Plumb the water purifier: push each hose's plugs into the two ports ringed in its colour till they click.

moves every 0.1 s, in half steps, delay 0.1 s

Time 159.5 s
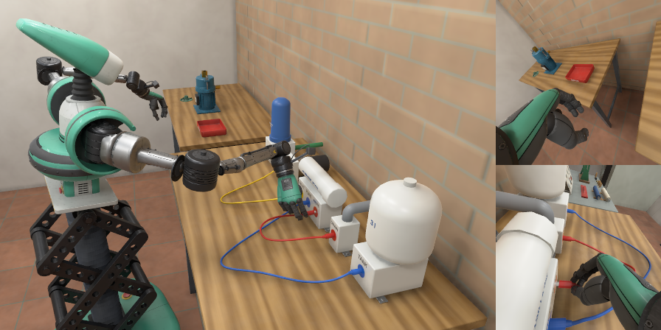C527 R542684528537593509492513401001t515539624i524555626m505556625r490541558l479540553e466624491 L394659699513599494459500409030t515476624i524431625m506431625r490460566l479461560e295596662

R519498505r500501499l500501499
R521500509l500501499
R525500509i494476488r500501499
R528500510
R530500510
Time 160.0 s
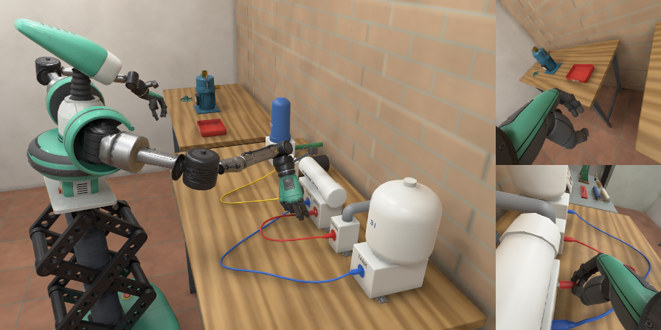C527 R543684528536593509492512401001t514540624i524556626m505557625r490542556l478542551e466624494 L393659699513599494459500409030t515476624i524431625m506431625r490460566l479461560e295596662

R528500510
hold
hold
hold
R512500504
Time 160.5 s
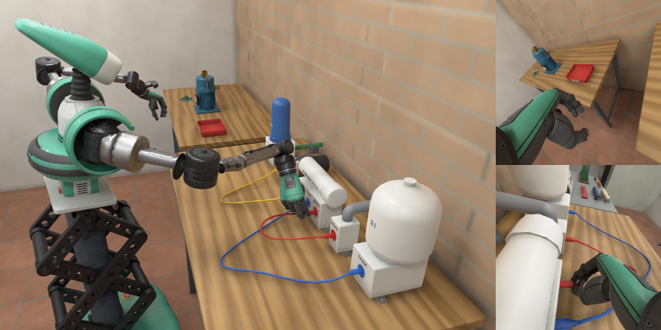C527 R543684529536593509492512401001t514540624i524556626m505556625r490542556l478542551e467624495 L393659699513599494459500409030t515476624i524431625m506431625r490460566l479461560e295596662

R503500501
R497500499
R496498500t507542475i494476488r499501500
Rt505530484i496484492m500486492r500500501l500499501
Rt501505497i498501498m501501498r500499503l501497503
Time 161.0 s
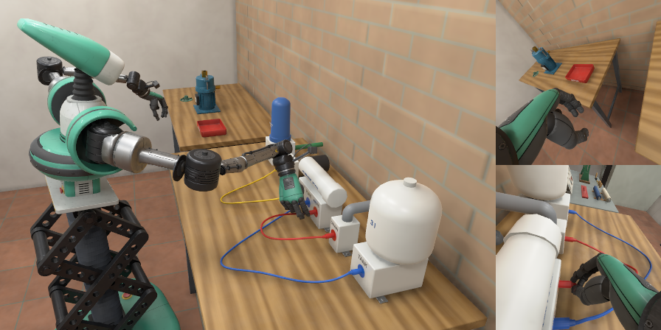C527 R543684528537592509492513401001t515540624i525555626m505557625r490543556l478542551e466624492 L394659699512599494459500409030t515476624i524431625m506431625r490460566l479461560e295596662

Rt500486501i500513500m501511500r500498508l501498507
Rt500484500i501514499m500512500r500499505
Rt500484500i500512500m500511500l500500504
Rt500493500i500504500m500504500r500500502l500500502
Rt500499500
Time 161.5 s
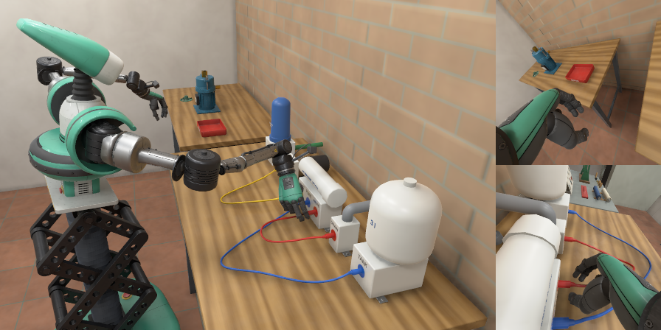C527 R542683528537592510492513401032t515524624i524570625m506571625r490541563l478539558e466624492 L394659699512599494459500409030t515476624i524431625m506431625r490460566l479461560e295596662

Rm500498500r500500502
Rr500500502
R497494499
R488476496
R473458492
R450448483499494503500
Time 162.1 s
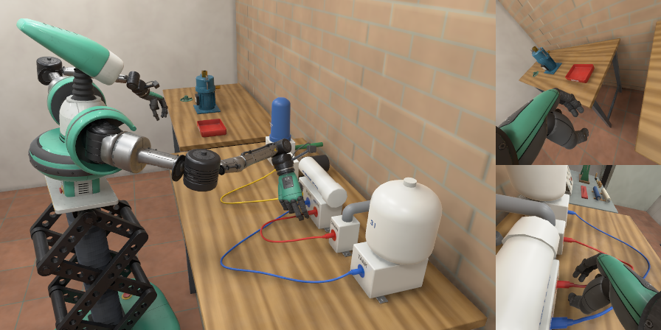C527 R542681528537592510492513401030t515524624i524570625m506569625r490541566l478539559e466624491 L394659699512599494459500409030t515476624i524431625m506431625r490460566l479461560e295596662

R429444479499484507500
R419442477496468512500e469466424
R421442476492454518500e463468424
R424446477490448519500e459476430
R432452480490450517500e458482439
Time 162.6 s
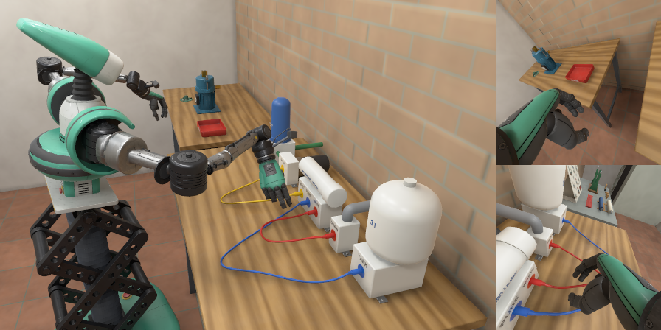C527 R522665523525596514518510402030t515524624i524570625m506569625r490541566l478539559e457616469 L394659699512599494459500409030t515476624i524431625m506431625r490460566l479461560e295596662

R442460485491458515500
R452466487492464512500
R463476489493474509500
R475482493494482507500
R488492496
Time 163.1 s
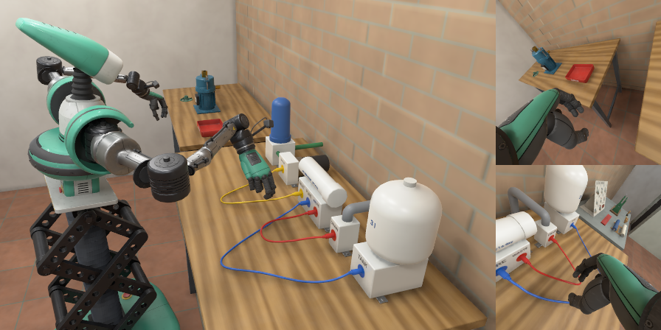C527 R508656519511599513548506412030t515524624i524570625m506569625r490541566l478539559e449613461 L394659699512599494459500409030t515476624i524431625m506431625r490460566l479461560e295596662

R497496499499496503500
R500500500
hold
hold
hold
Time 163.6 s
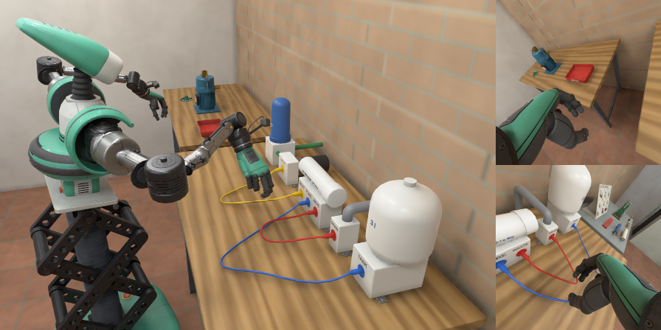C527 R507656518509599512550506414030t515524624i524570625m506569625r490541566l478539559e449613460 L394659699512599494459500409030t515476624i524431625m506431625r490460566l479461560e295596662

hold
hold
hold
hold
hold
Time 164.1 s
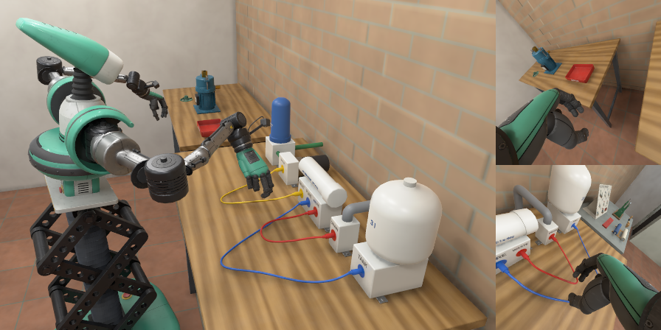C527 R507656518509599512550506414030t515524624i524570625m506569625r490541566l478539559e449613460 L394659699512599494459500409030t515476624i524431625m506431625r490460566l479461560e295596662

done
